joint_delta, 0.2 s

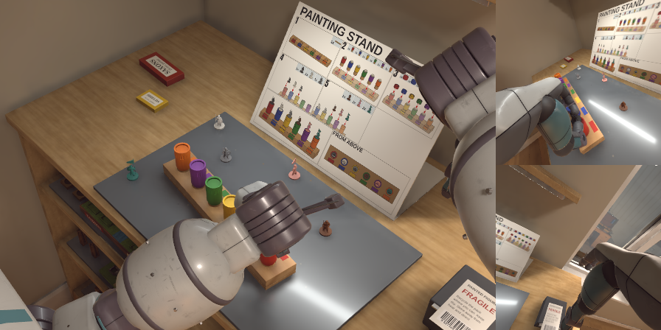R joints 106 55 -91 115 54 -74 72, 705 -207 400, 12 1 -99, 99 -10 12, 119, tips 21 -14 152, 30 130 154, 6 130 155. L joints 19 -7 -28 112 -48 -115 84, 559 60 106, 21 -2 -98, -24 -97 -3, 8, tips 24 -37 133, 26 -76 135, 9 -55 88. Torso joints 560. Camera 55 -473 997, 46 55 -70, 76 -64 0

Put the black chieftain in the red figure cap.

R498499499499500501500500t500500500i500500500m500500500 L497505497494507501513498t500499500i500502499m500500500
